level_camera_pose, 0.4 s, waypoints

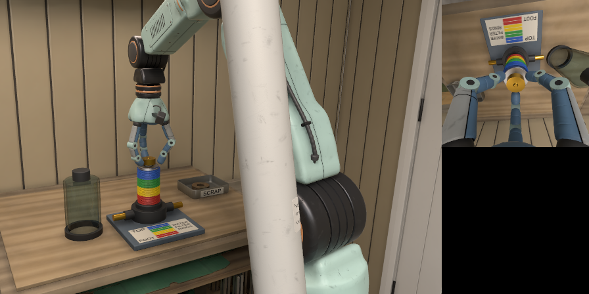R -166 276 968, 0 100 1, -100 0 6, 41, tips 0 -28 147, 25 14 147, -24 15 147. Base. Camera 1275, 1 24 97, 100 -4 0
R459569492500600501400500506041t500500500i500500500m500500500 B500500500

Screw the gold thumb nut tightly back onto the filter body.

R459569492500600501432501427041
